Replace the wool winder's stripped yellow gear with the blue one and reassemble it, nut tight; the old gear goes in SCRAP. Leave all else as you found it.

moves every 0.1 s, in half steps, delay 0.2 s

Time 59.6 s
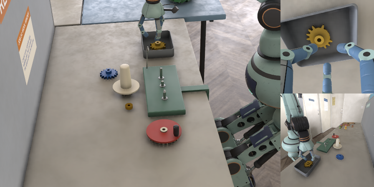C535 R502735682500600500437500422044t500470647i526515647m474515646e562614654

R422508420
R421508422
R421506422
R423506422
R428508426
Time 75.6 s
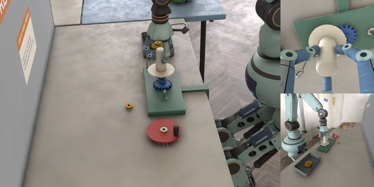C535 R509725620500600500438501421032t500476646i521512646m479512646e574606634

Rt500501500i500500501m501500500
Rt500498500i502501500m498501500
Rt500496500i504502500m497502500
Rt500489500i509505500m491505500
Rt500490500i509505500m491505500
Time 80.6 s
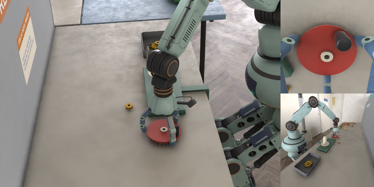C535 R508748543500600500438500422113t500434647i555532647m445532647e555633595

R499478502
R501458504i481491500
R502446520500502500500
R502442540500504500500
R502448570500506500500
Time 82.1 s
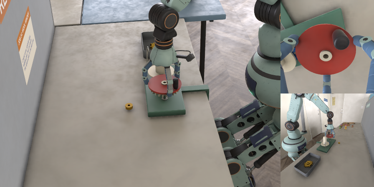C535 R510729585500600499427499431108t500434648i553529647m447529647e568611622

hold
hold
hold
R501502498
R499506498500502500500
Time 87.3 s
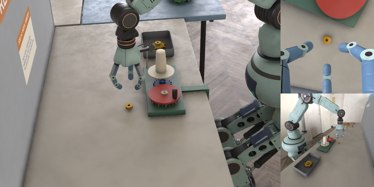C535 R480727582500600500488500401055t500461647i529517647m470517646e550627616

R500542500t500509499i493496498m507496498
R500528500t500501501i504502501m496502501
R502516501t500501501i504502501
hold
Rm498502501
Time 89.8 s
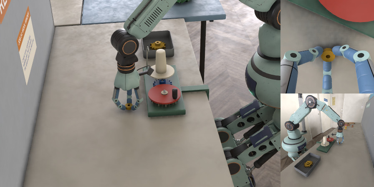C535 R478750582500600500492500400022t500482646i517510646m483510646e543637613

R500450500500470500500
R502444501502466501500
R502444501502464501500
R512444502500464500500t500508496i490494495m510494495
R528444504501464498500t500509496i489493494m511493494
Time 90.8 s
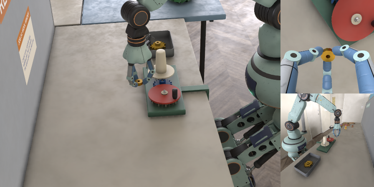C535 R490725584499600500550500414021t500482646i517510646m484509646e556620618

R567502512502472499500
R553508510502478499500t500508496i490494495m509495495
R539518508501482498500t500506497i492495496m507496497
R524530505501488498500
R510538503
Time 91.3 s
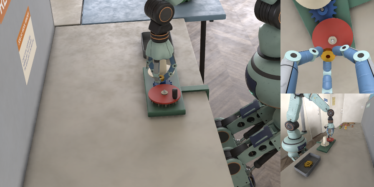C535 R508725587500600500571501429021t500482646i517510646m483509646e568611623

R504536501
R500524500
R500514500
hold
hold
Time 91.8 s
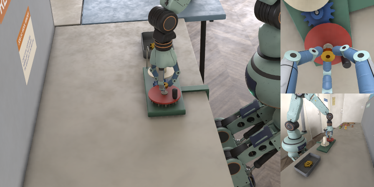C535 R510733588500600501573500432022t500482646i517510646m483509646e566612622

hold
R501500498
R501504498
R501508498
R500508500
R500506500
R500506500
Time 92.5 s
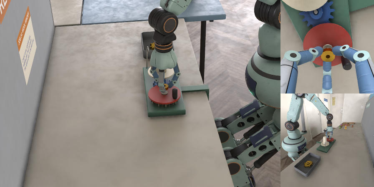C535 R510735587500600501573500432022t500482646i517510646m483509646e565613621

R500506500
hold
hold
R500500500498544501500
R500500500498588501500t500509496i489492494m511494494
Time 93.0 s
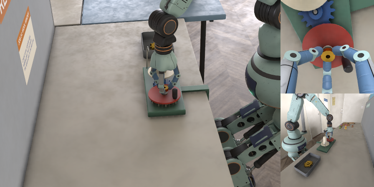C535 R510736587500600501573500432022t500482646i517510646m483509646e565614621

R502500501500606500500t500510496i488492494m512493494
R502502501500604500500t500512494i485491492m514491492
R502500501498604499500t500514494i483491491m515490492
R502500501498606499500t500515493i481491490m516488490
R500500500498606499500
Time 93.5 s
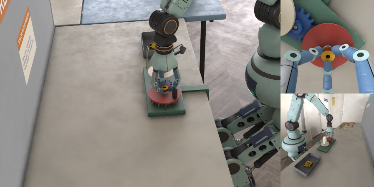C535 R510736587500600500511500401021t500482646i518508646m484510645e565613621

R501500498498608499500
R501500498500606500500i481492490
R499500498500606500500
R498500499498606499500
R498500499498606499500
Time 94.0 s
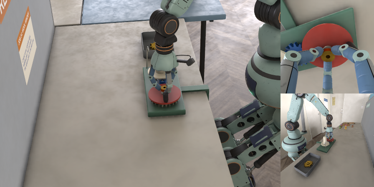C535 R511736587500600500423500436020t500483646i517508645m484510645e565613621

R498500499500604500500
R498500499500606500500i481493490m516487490
R498500499498606499500
R498500501498606501500
R498500501500606500500
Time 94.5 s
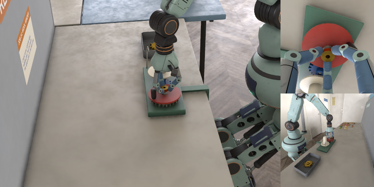C535 R511736587500600500404500529020t500482646i517508645m484510645e565613621

R498500501500606500500
R499500502500606500500i481494490
R499500502500608500500
R499500502500606500500
R499500502500606500500
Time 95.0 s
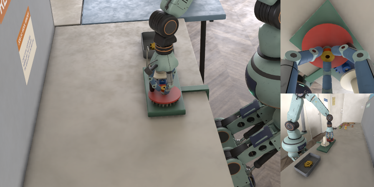C535 R511736587500600500462500593020t500482646i517508645m484509645e565613621

R501500502500606500500
R501500502500600500500t500512495i486494493m513491493
R501500502500560500500t500504498i495498498m505497498
R501500502500514500500t500499500i501500500m499501500
R502502501500458500500t500497500i503502500m498502500
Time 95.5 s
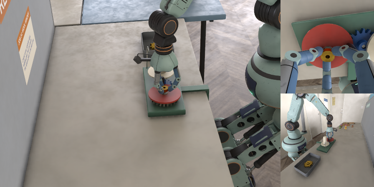C535 R510736587500600500556500583021t500482646i516509645m483508645e565614621

R502502501500412500500t500496500i504503500m496503500
R500500500500392500500t500494499i506504500m495504500
R498500499502390501500t500495500i504503501m496503501
R500500500502388501500m498502501
R500500500500388500500
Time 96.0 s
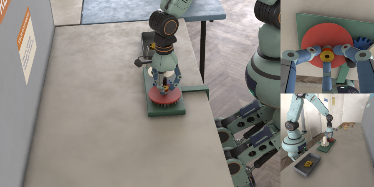C535 R511736587500600500524500597031t500477646i520511646m479511646e565614621

R500500500500388500500
R500500500500388500500
R500500500500388500500
R500500500500390500500
R500502500502388501500
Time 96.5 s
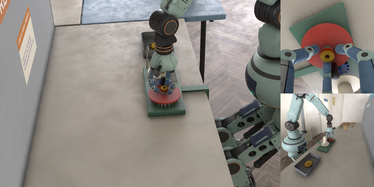C535 R511736587500600500428500569037t500474646i523513647m477513647e565614621

R498502499502388501500
R498500499500390500500
R500500500500390500500
R500500500502388501500
R500500500502386501500
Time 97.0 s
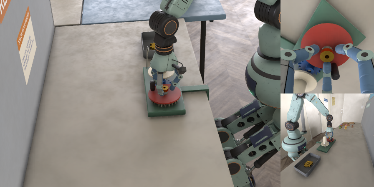C535 R510737587500600500404500473037t500474646i523513647m477513647e564614621

R500500500502386501500
R500500500500386500500
R500500500500388500500
R500502500502388501500
R500502500502390501500
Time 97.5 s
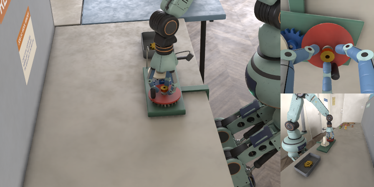C535 R511737587500600500475500403037t500474646i523513647m477513647e565613621

R501500498502388501500
R500500500502388501500
R500500500502388501500
R500500500500388500500
R500500500500386500500t500505500i496497500m505498500
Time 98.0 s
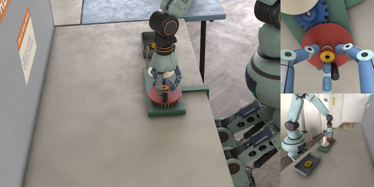C535 R510737587500600500564500423037t500474646i523513647m477513647e564614621

R500502500502388501500
R500502500502396501500t500505500i496497500m505498500
R500500500500436500500t500505500i495498500m505498500
R502500501500476500500t500501499i498499499m503499499
Rt500505498i492496497m509495496
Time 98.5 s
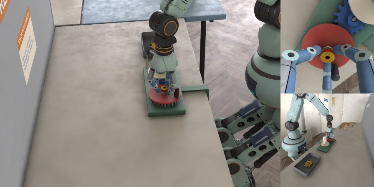C535 R510737587500600500597500524028t500478646i519511647m481511647e564614621

R500500500t500510495i487492493m515492492
R500500500500500500500i487492493
R500498500500516500500
R500498500500560500500
R500498500500596500500
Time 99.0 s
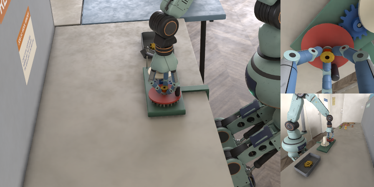C535 R511737587500600500594500534022t500481646i516509646m483509646e564614621

R499498502498608499500t500510496i487493493
R499498502498610499500t500512495i485492492m515491492
R500498500500612500500t500513494i483491490m517490490
R500498500500614500500t500514493i482491489m518489489
R500498500500614500500
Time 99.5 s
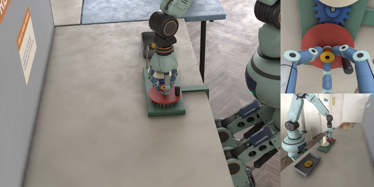C535 R511737587500600500590500456021t500482646i517509646m483509646e564614621

R500498500498610499500
R500498500498610499500
R500498500500614500500t500510496i486493493m513492493
R500498500500612500500t500510495m514492492
R500498500498612499500m513492493
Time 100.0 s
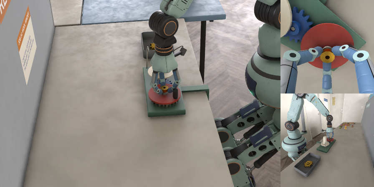C535 R510737587500600500517500401021t500482645i517509646m484509646e564614621

R500498500498612499500
R500498500500612500500
R500498500500612500500i486494493
R500498500498612499500t500511495i484493492m515491492
R500498500498612501500t500509496i487494494m512492494
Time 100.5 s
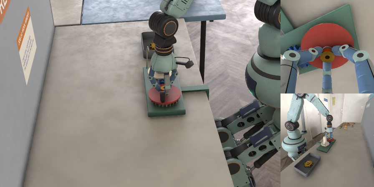C535 R510737587500600500423500436021t500482645i517509646m484509646e564614621

R501498498500612500500
R501498498500614500500t500511495i485493492m513491492
R498500499500610500500t500509496i487494493m512492493
R500498500498612499500t500511495i486493492m514491492
R500498500498612499500t500510495i487493493m513492493
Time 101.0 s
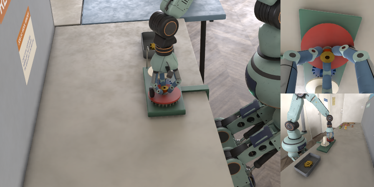C535 R511737587500600500406500534022t500482646i517509646m483509646e564614621

R500498500500612500500t500511495i485492492m515491492
R500498500500614500500t500510495i487493493m513492493
R500498500499612502500t500512495i485492492m515491492
R500498500499612502500t500513494i483491491m517490490
R498498499498614499500t500514493i482491490m518489489
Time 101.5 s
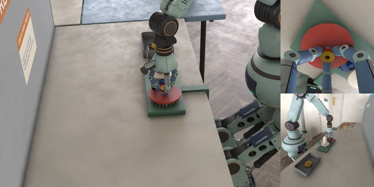C535 R511737587500600500492500600021t500482645i516509646m483509646e564614621

R498498499498596499500t500508496i489494494m511493494
R499498502500552500500t500501499i498499499m502499499
R499498502500498500500t500498500i502500500m498501500
R500498500500442500500t500496500i503502500m497502500
R500500500502406501500t500496500i504502500m497502500
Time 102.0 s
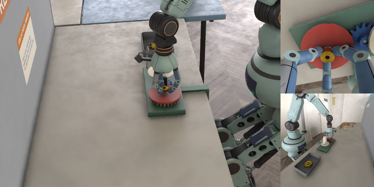C535 R511737587500600500570500572022t500481646i517509646m483509646e564614621

R500500500502390501500
R500500500500388500500t500497500m497502500
R500500500500388500500i502501500m498502500
R500502500502386501500t500498500
R500500500502388501500t500498501i501501500
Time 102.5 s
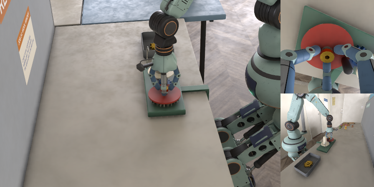C535 R510737587500600500497500600032t500476646i521512646m479511646e564614621

R500500500500390500500i501501501
R500500500500388500500
R500500500502388501500m500501500
R500500500502388501500
R500500500501388498500
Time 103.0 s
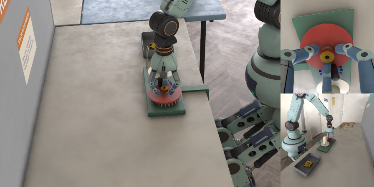C535 R511737587500600500418500557036t500473646i523513646m477512646e564614621

R500500500501388498500
R500500500502388501500
R500500500502388501500
R500500500500388500500
R498500499500388500500
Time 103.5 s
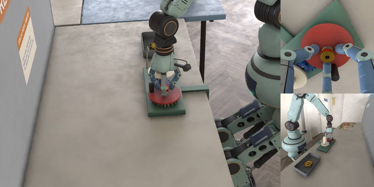C535 R511737587500600500415500448037t500473647i523513647m477513646e564614621

R500500500502386501500
R500500500502386501500
R500500500500390500500
R500500500500390500500
R500500500502388501500
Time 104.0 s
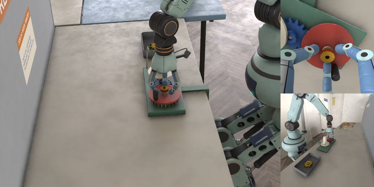C535 R511737587500600500492500400037t500473647i523513647m477513646e564614621

R500500500502386501500
R501500498502388501500
R500500500500390500500
R500500500500388500500t500505500i495497500m504498500
R500500500502388501500
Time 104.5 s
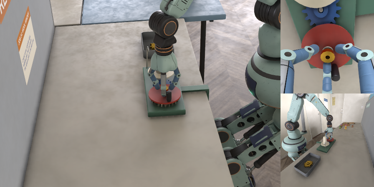C535 R510737587500600500588500452037t500473647i523513647m477513646e564614621

R502500501502406501500t500505500i495497500m504498500
R502500501500450500500t500505500i495497499m504498500
Rt500504500m504498500
R500500500500498500500t500501499m502499499
Rt500505497i491495496m507497497
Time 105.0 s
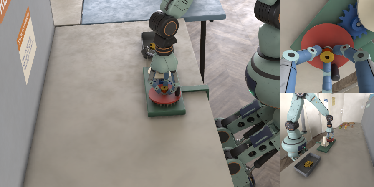C535 R511737587500600500594500534026t500479647i518510647m481511646e564614621

R500500500500518500500t500510495i486492493m511494494
R500500500500560500500t500511495i485491492m512493494
R500500500498596501500
R498500499498610501500i485492492m512493494
R498500499500610500500t500512494i483491490m514491492
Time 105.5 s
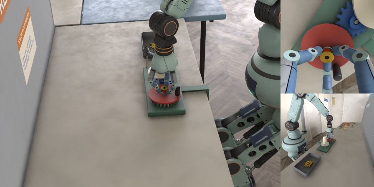C535 R511737587500600500599500515022t500481646i516509646m484510646e564614621

R498500499501612498500t500513494i481490489m516490491
R498498499498612499500t500514494i480489488m517489490
R498498499498614501500
R498498499500612500500
R498498499500612500500
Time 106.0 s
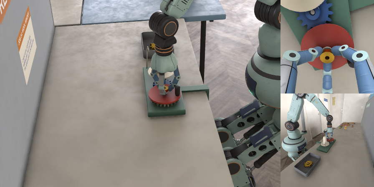C535 R511737587500600500572500430021t500482645i516509646m484510646e564614621

R498500499498612499500
R498498499498610499500
R498498499500612500500
R498500499500612500500i479491488m516488490
R498500499498612501500
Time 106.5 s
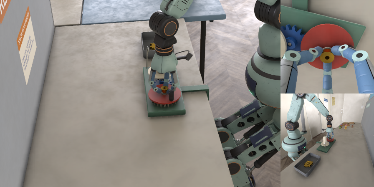C535 R511737587500600500466500406021t500482646i517508646m484510645e564614621

R499498502498612501500
R499498502500614500500
R499500502500612500500
R499500502498612499500
R499498502498612499500
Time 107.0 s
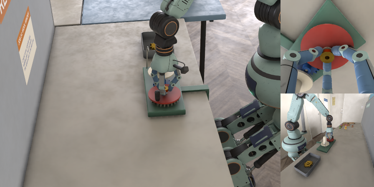C535 R511737587500600500404500472021t500482646i516508646m484509646e564614621

R499498502500610500500
R499500502500612500500
R499500502498612499500
R502498501498612499500
R502498501500612500500
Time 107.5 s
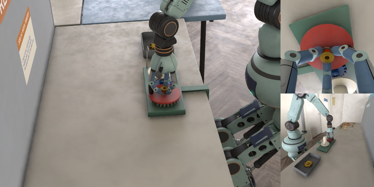C535 R510738587500600500436500576021t500482646i516508646m484509645e564614620

R502500501500612500500t500512494i482492490m515490491
R502500501500612500500t500514493i480491489m516489490
R500498500500614500500
R500500500500596500500t500509496i487495494m510493495
R500500500500550500500t500501499i498499499m502499499
